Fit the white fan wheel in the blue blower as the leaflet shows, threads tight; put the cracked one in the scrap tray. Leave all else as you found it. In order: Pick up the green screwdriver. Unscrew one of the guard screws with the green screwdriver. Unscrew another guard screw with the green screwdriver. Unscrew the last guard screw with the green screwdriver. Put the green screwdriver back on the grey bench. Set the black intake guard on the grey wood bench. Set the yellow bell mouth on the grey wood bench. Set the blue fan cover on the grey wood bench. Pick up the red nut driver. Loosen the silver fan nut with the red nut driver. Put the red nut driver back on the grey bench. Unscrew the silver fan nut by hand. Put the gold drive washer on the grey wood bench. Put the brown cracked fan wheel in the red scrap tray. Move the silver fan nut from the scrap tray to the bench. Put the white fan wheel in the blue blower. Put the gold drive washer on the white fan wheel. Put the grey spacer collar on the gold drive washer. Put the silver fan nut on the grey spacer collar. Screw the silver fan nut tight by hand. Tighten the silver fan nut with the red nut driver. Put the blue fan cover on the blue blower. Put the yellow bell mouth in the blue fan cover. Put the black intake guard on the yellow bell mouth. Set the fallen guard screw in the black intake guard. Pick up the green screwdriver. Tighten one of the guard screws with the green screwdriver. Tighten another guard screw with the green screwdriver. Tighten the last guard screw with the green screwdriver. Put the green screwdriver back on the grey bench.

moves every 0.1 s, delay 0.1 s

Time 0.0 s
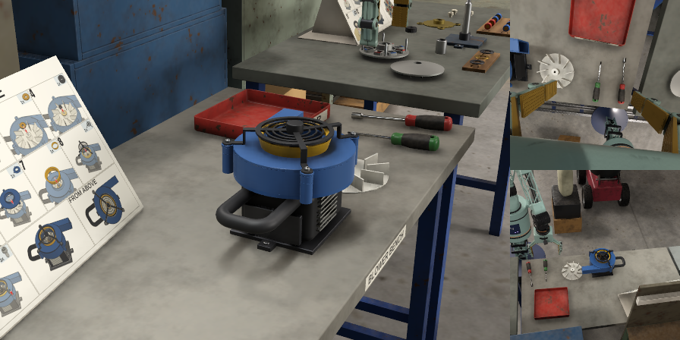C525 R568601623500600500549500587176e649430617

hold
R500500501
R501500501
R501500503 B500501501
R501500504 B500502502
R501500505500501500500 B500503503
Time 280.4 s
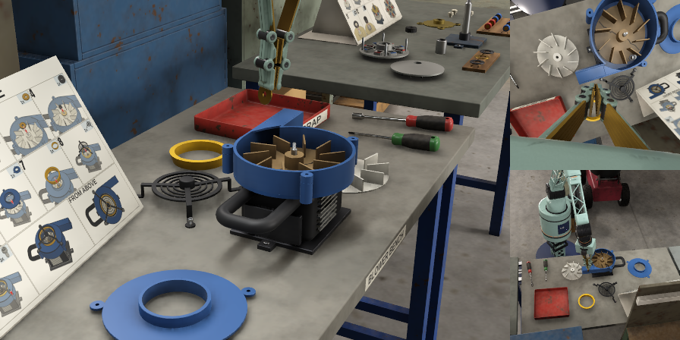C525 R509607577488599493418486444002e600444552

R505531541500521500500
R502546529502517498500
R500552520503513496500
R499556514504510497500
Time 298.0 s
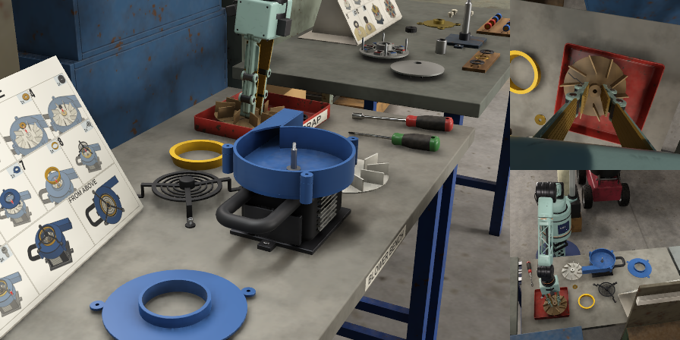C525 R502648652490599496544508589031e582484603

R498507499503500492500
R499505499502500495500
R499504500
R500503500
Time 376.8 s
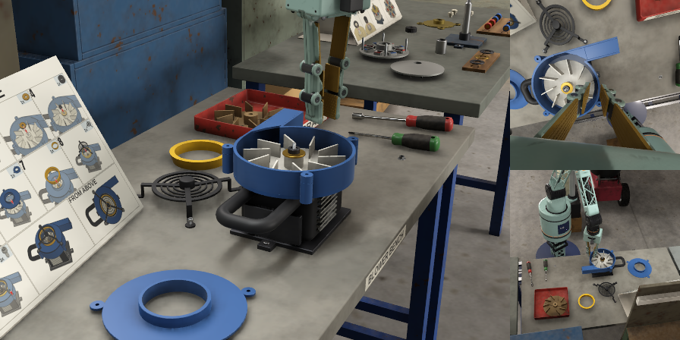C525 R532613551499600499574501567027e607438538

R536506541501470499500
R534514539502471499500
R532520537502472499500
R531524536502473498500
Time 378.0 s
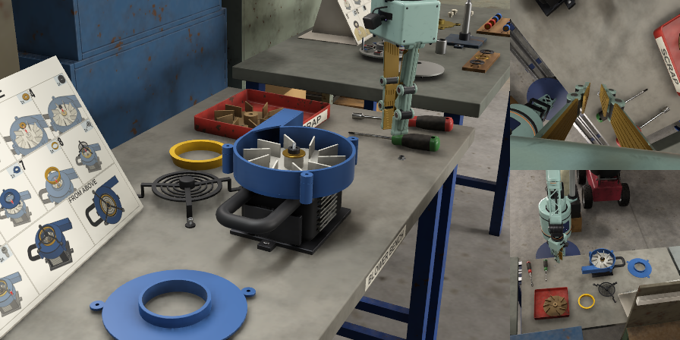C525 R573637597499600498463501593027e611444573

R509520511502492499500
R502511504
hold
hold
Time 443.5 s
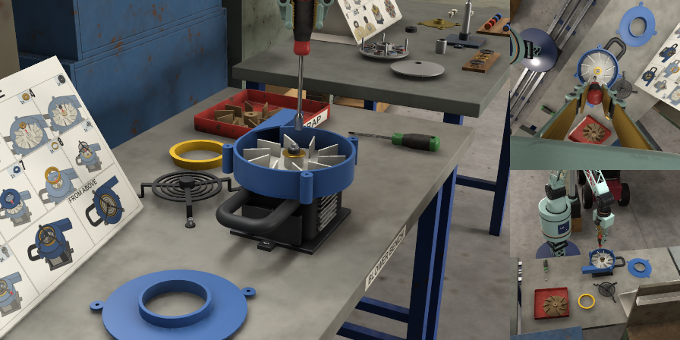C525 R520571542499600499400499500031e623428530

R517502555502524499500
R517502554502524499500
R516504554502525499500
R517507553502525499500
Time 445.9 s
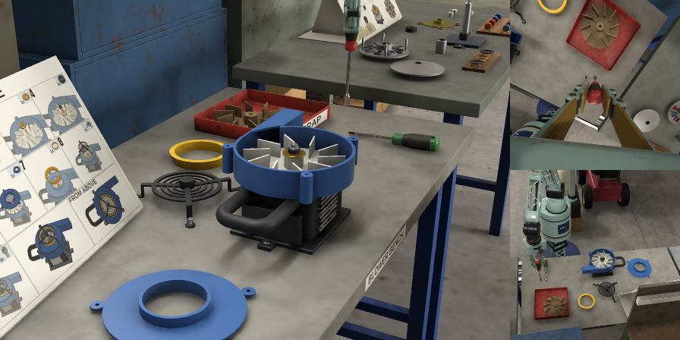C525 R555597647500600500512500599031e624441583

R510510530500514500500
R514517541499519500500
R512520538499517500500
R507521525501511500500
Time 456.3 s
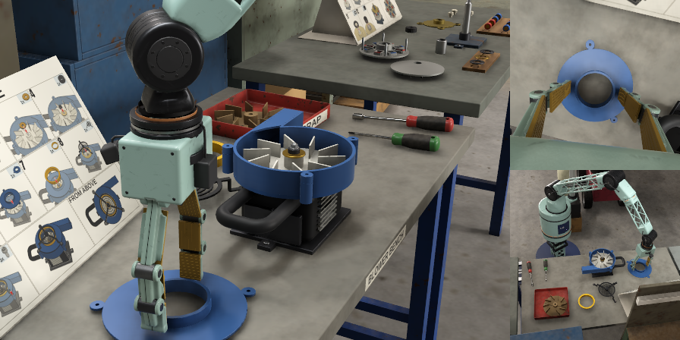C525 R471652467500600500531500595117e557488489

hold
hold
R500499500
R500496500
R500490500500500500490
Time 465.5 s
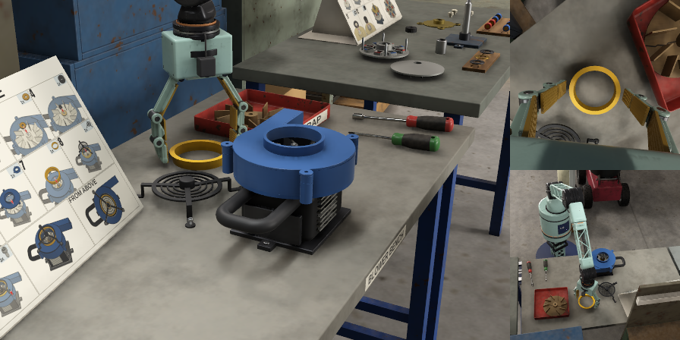C525 R474654603500600500593500538139e559493571

hold
hold
hold
R500499500
R500496500500500500490
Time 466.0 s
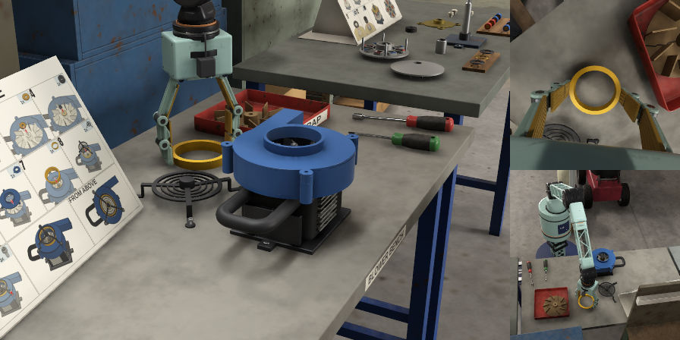C525 R474654603500600500593500538119e558494571

R500490500
R501478499
R503466496
R507455488
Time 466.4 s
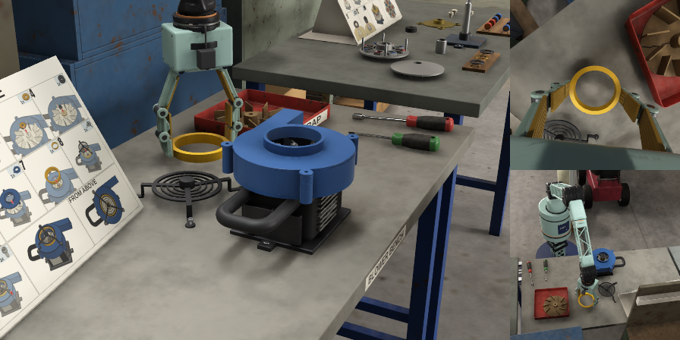C525 R474648602500600500593500538119e560491570

R512452481
R517454473
R520457469
R521460466499500498500
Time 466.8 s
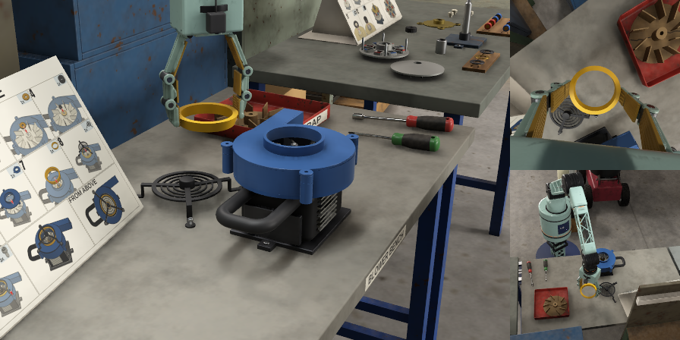C525 R480629594498600501593501538119e569476564

R522462465
R524468461
R526475458
R528482454
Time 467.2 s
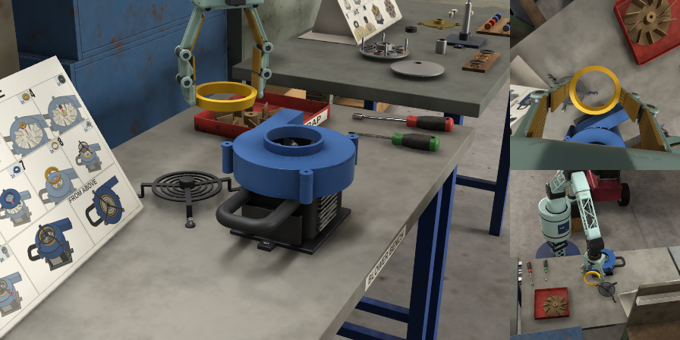C525 R489615579498600501593501538119e580461554

R530487453
R530492452
R530494452
R530495452
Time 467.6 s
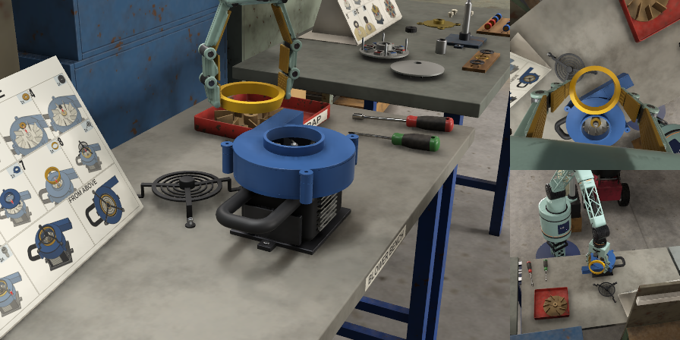C525 R500610559498600501593501537119e589450542

R530495452
R530496452
R529499454
R520508467
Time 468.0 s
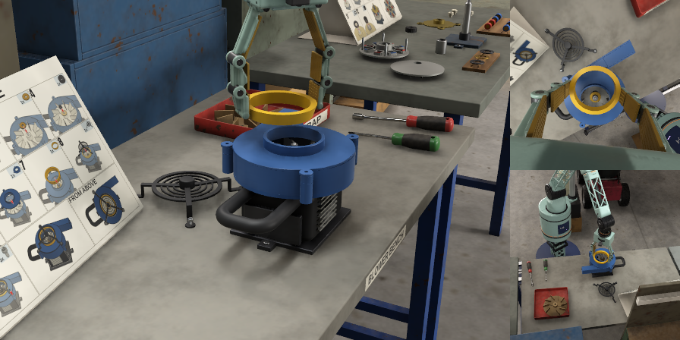C525 R512608539499600501593501537119e598443532

R511517482
R504515494
R502507498
R500500500
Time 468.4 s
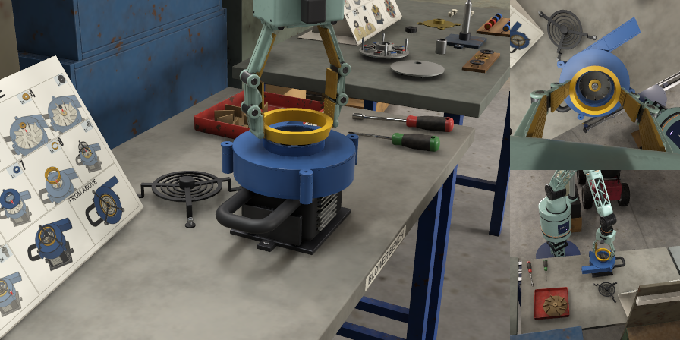C525 R517613532500600500593500538119e598442527

hold
hold
hold
hold
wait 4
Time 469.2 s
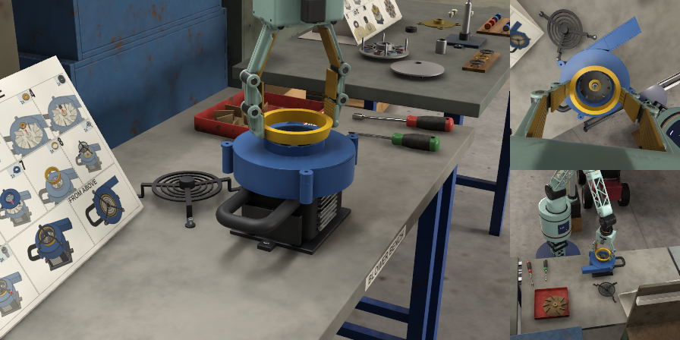C525 R517613532500600500593500538119e598443527

hold
R499501501
R499503501
R500505500
R500506500
R500506500
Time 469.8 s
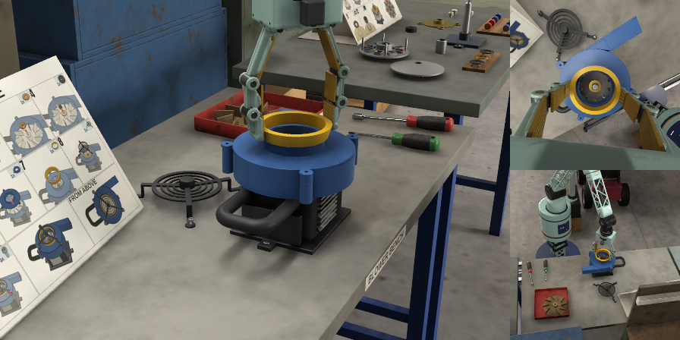C525 R516614532500600500593500538119e597443528

R500506500
R500506500
R500506500
R500506500
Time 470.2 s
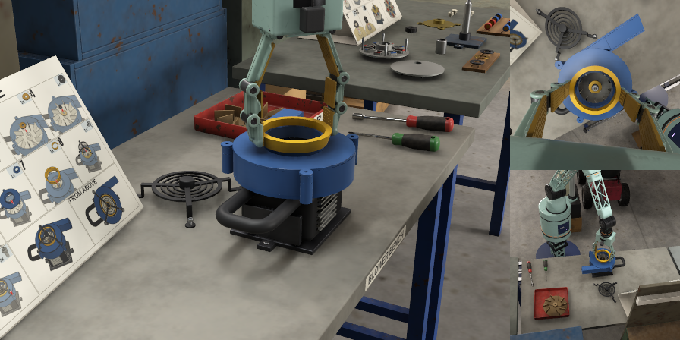C525 R516617532500600500593500538119e595444528

R500505500
R500503500
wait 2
R500501500500500500523
hold
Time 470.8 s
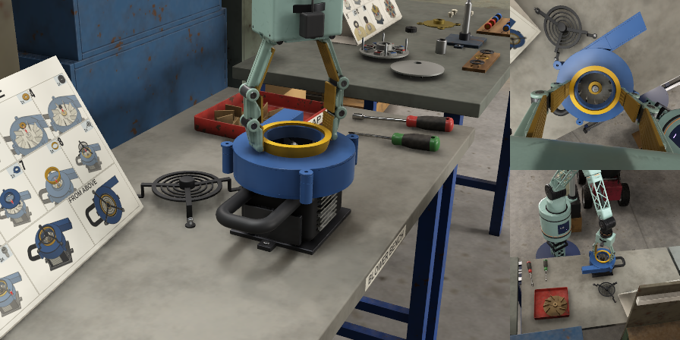C525 R516618532500600500593500538119e594445528

hold
hold
hold
hold
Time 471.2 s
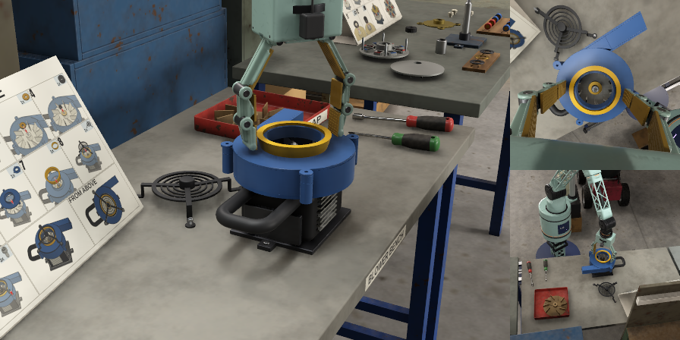C525 R516619532500600500593500538142e594445528

R500496500
R500489500
R496481502500497500460
R488475507500491500460
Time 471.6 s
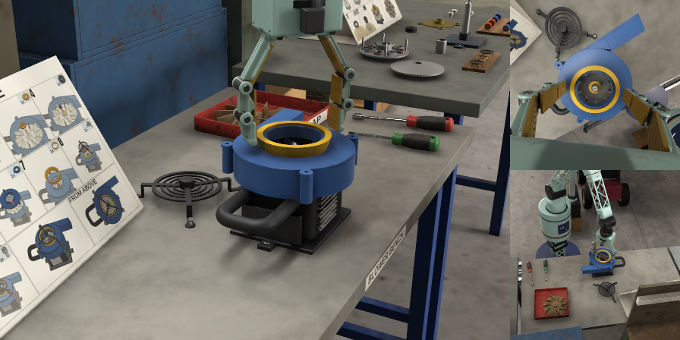C525 R516616532500600500593500538142e595444528

R476479513500484500460
R464489519500476500460
R455499523500470500460
R453502525500468500460
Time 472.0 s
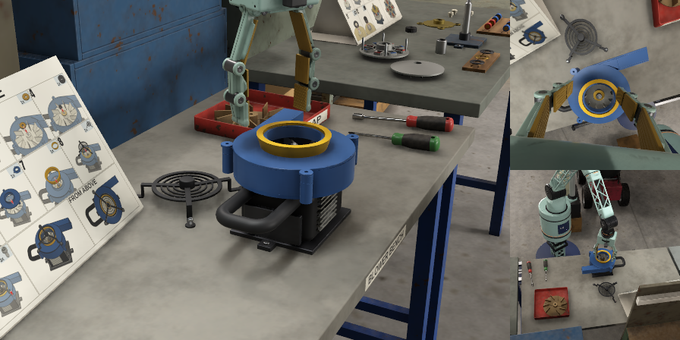C525 R505609538500600500579500561105e595445530

R453501525500468501460
R453501525501469501460
R453504525501469502500
R454509524500469502500
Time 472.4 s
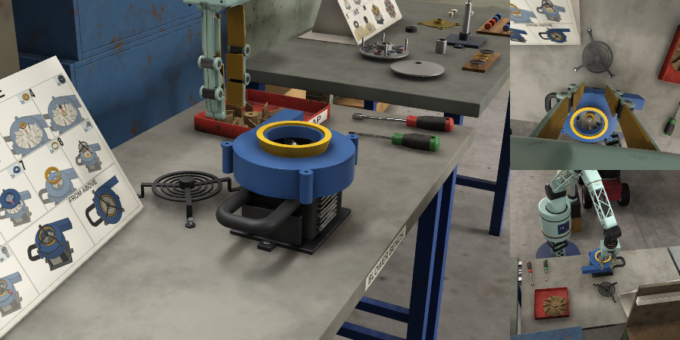C525 R486609549502600499543500590049e582455536

R461519521500473502500
R470533516501480502500
R482544509501488503500
R491549504501495503500
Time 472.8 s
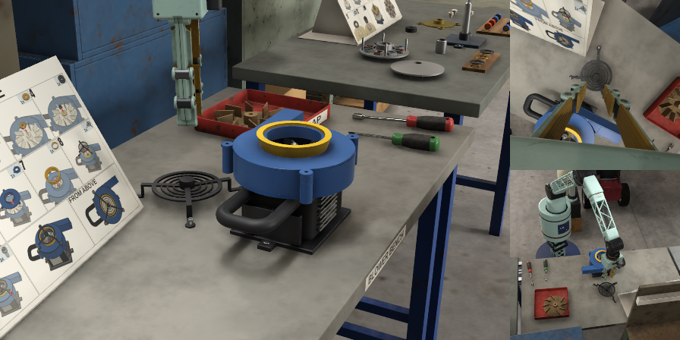C525 R472618557502600499509501600046e570468542

R498545501
R500536500
R501523500
R501510500
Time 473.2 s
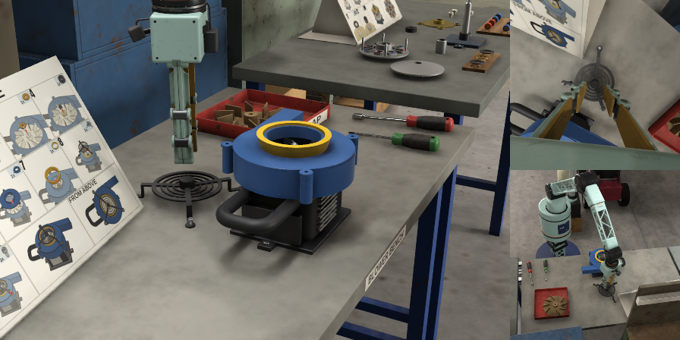C525 R470635558501600499507500600046e562477543

R501502499
hold
hold
hold
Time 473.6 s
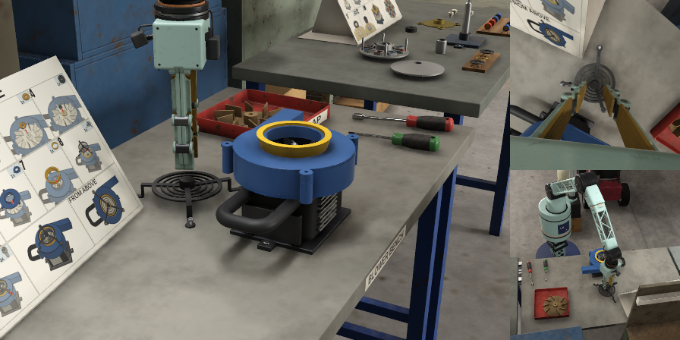C525 R471636557500600500507500600046e562478543

hold
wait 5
R499512500
R499523500
R499526500
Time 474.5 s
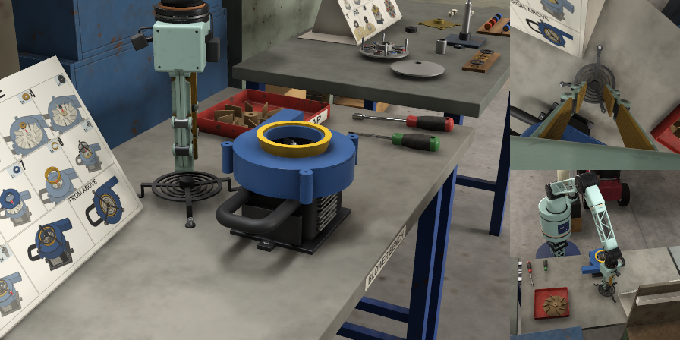C525 R471639557500600500507500600046e561479543

R500518500
R500508500
R500504500
hold
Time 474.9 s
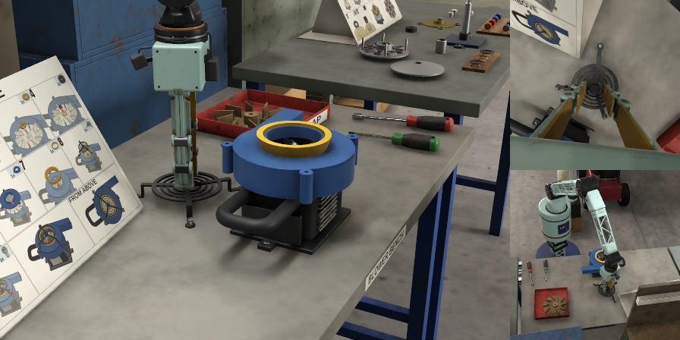C525 R470646557500600500507500600046e558483544

hold
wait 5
R500500500500500500473
hold
hold
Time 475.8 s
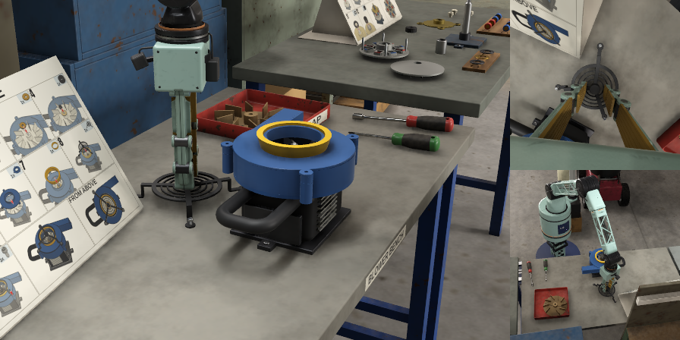C525 R470646557500600500507500600046e558483544

hold
hold
hold
R500498500
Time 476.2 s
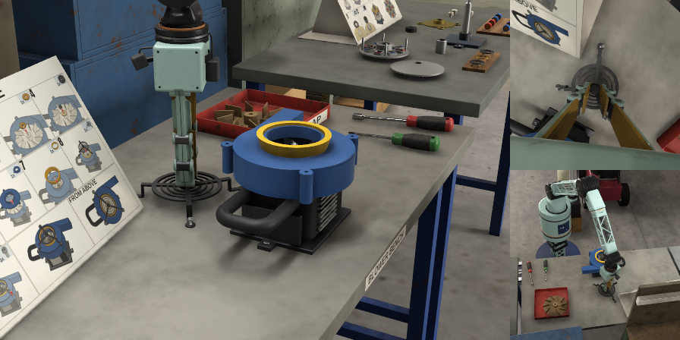C525 R470646557500600500507500600026e558483544

R500493500500500500490
R500491500
R500493500
R499487500
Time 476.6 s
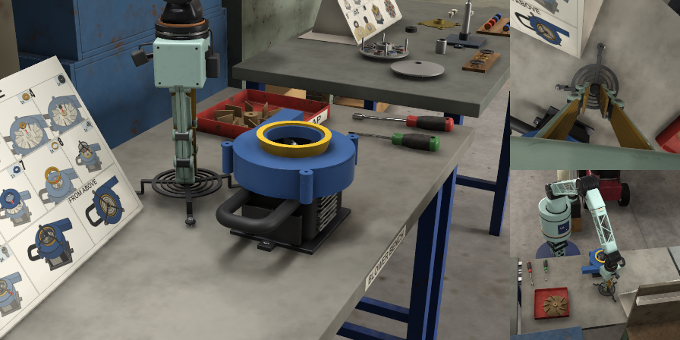C525 R470643557500600500507500600026e559482543

R499473500
R500456500
R501447500
R500443500
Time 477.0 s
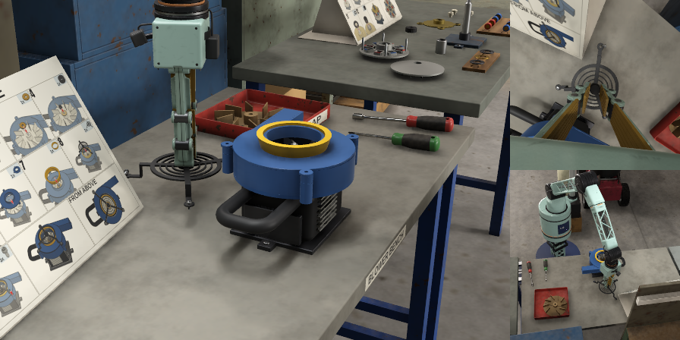C525 R470633557499600500507500600026e563476543

R500441500
R504445498
R512447494
R525460486
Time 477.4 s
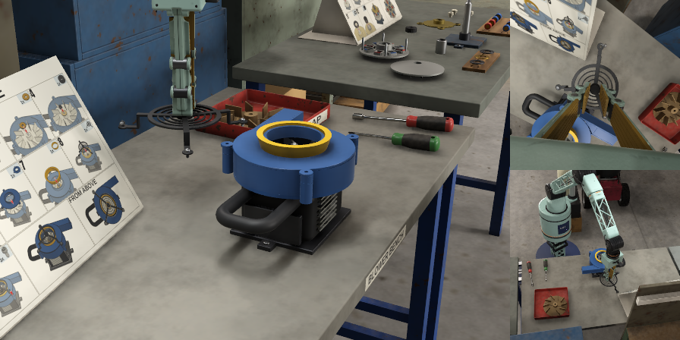C525 R471609557499600500507500600026e572465541

R540478479
R549493474
R552498473
R552498473
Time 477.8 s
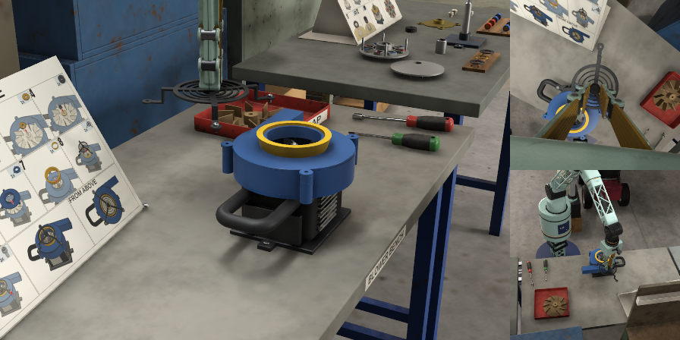C525 R485599549498600500507500600026e586452536

R552498473
R552500473
R550504473
R539512480
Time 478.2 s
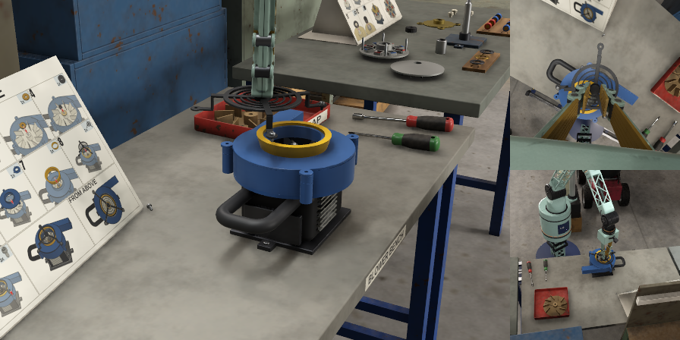C525 R506598538497600501507500600026e601440529

R521522490
R505523497
R499514500
hold
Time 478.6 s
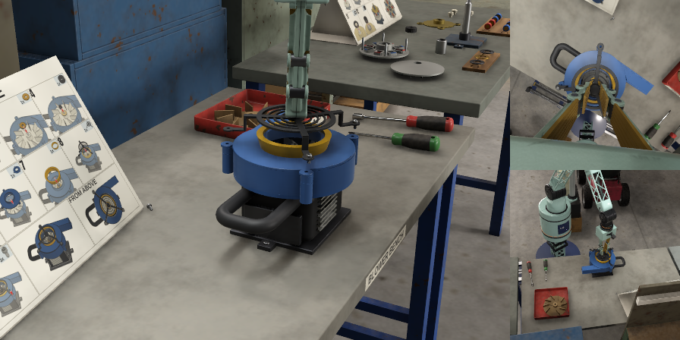C525 R517605532499600500507500600026e603439527

hold
hold
hold
hold
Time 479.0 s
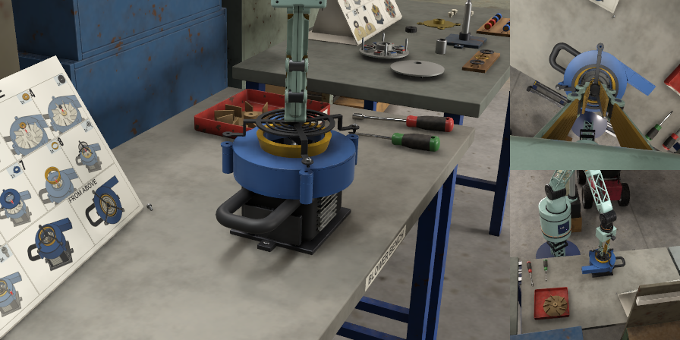C525 R517606532500600500507500600026e602440527

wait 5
R499501501
R498503501
hold
hold
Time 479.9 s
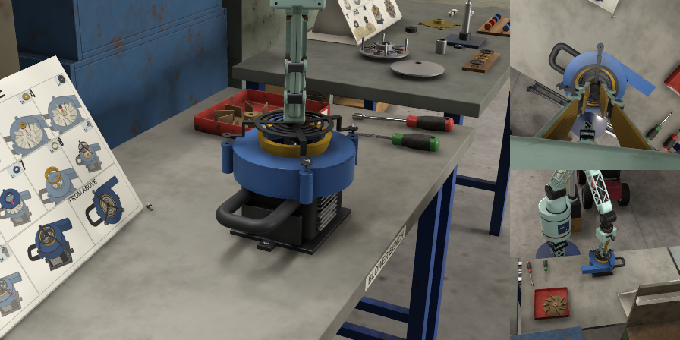C525 R516607532500600500507500600026e601440527

hold
R500500500
hold
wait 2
R500502500
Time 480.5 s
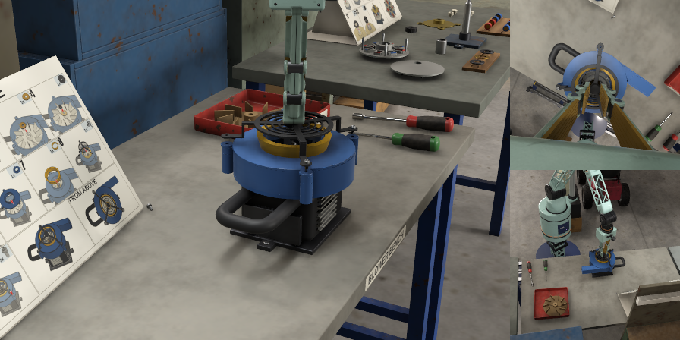C525 R516607532500600500507500600026e601440527

R500504500
R500504500
hold
hold
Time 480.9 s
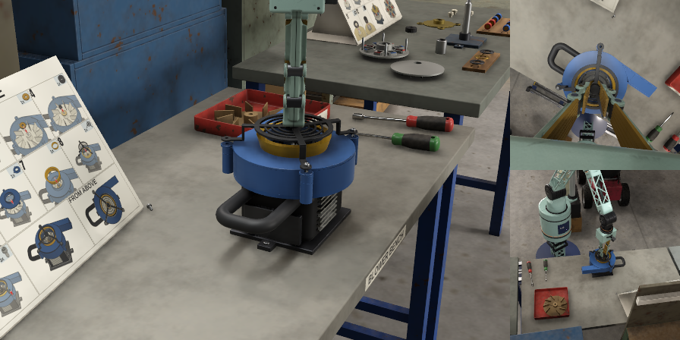C525 R516608532500600500507500600026e600441527

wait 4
R500501500
R500502500
R500503500
R500504500
R500504500
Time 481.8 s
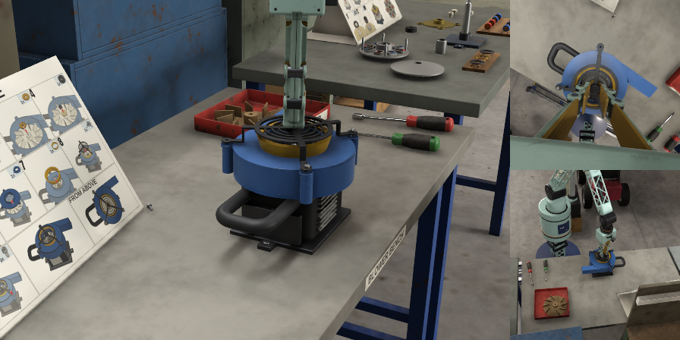C525 R516609532500600500507500600026e600441528

hold
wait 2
R500501500500500500510
R500501500500500500505
hold
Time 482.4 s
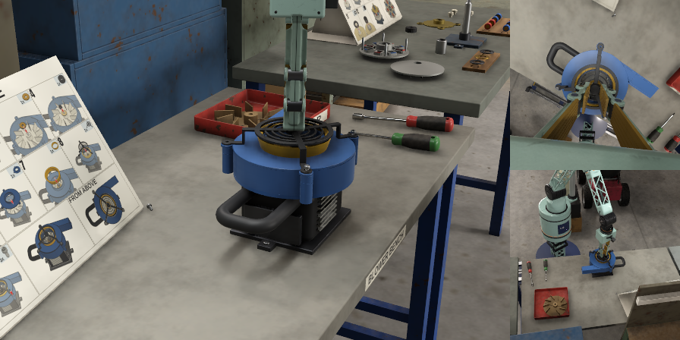C525 R516610532500600500507500600026e599441528

hold
R500500500500500500515
hold
hold
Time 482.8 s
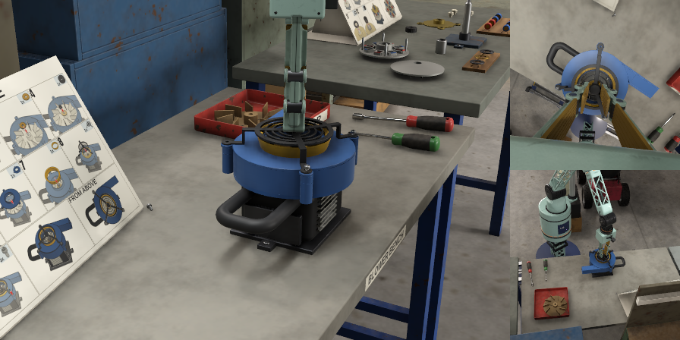C525 R516610532500600500507500600031e599441528

hold
hold
hold
R500499500
R500493500
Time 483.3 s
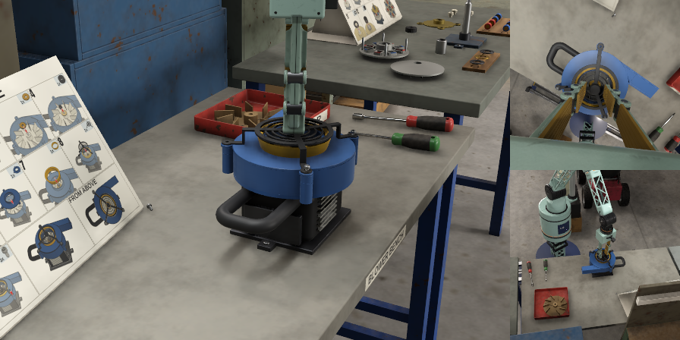C525 R516610532500600500507500600046e599441528

R498487500500498500484
R486485504500491500500
R470489508500483500500
R457496512500475499500
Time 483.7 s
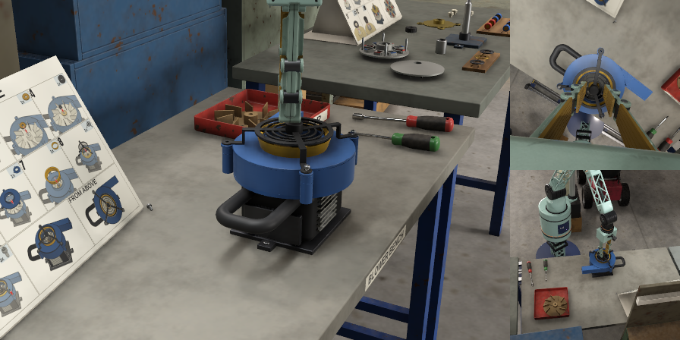C525 R513605533499600500499500600041e601440528

R451501513500471500500
R448505514500469501500
R448507515500469501500
R448510515500470502500
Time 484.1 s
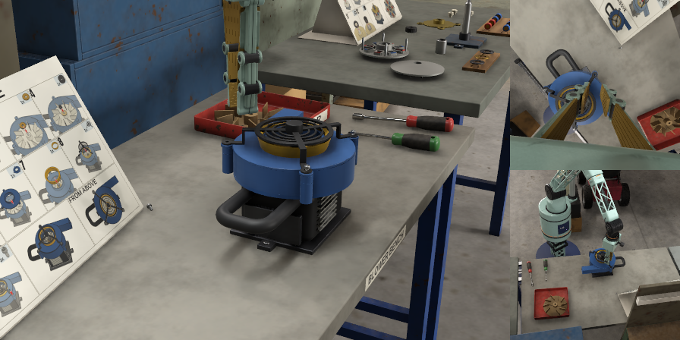C525 R493605539502600499458501591030e589449531

R448513515501470502500
R449515514501470503500
R449518513500470503500
R453523513500472503500
